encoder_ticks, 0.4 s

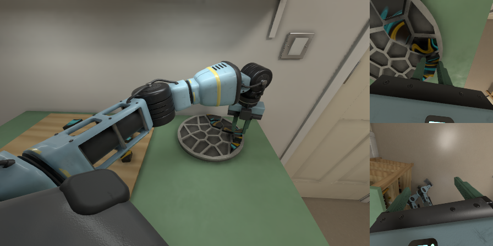R joints 72 115 -30 129 -67 87 -126, 307 -459 142, 0 0 -100, -50 -87 0, 110. L joints 120 18 -78 55 -99 98 60, 666 167 59, 0 0 -100, 39 -92 0, 29. Torso joints 328. Base. Head 40 38. Camera 205 56 421, 60 51 -61, 64 -77 0
2869,3359,1701,3520,1281,3038,612,110,3408,2249,1161,2676,925,3158,2728,29,328,0,0,2048,2504,2480

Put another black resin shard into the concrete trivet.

2869,3359,1701,3520,1281,3038,611,110,3396,2252,1158,2678,920,3146,2732,19,328,0,0,2048,2504,2480
